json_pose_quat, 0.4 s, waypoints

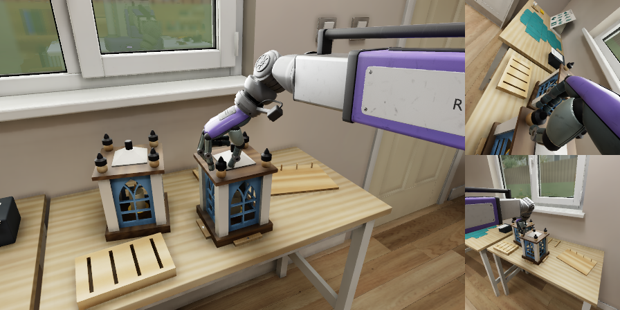R 651 180 230, 8 -3 -100, 27 96 -1, 31, tips 15 25 122, 24 70 123, 6 71 123, -9 31 79, -18 32 70. Base. Camera 84 392 550, 82 -35 -44, -39 -92 1
{"arm": {"position": [0.651, 0.180, 0.230], "rotation": [0.040, 0.136, 0.990, -0.011], "gripper": 0.031, "thumb": [0.015, 0.025, 0.122], "index": [0.024, 0.070, 0.123], "middle": [0.006, 0.071, 0.123], "ring": [-0.009, 0.031, 0.079], "little": [-0.018, 0.032, 0.070]}, "base": [0.000, 0.000, 0.000]}

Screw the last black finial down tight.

{"arm": {"position": [0.651, 0.179, 0.230], "rotation": [0.037, -0.324, 0.945, 0.010], "index": [0.024, 0.071, 0.123], "middle": [0.007, 0.071, 0.123], "ring": [-0.009, 0.031, 0.078], "little": [-0.017, 0.033, 0.070]}}
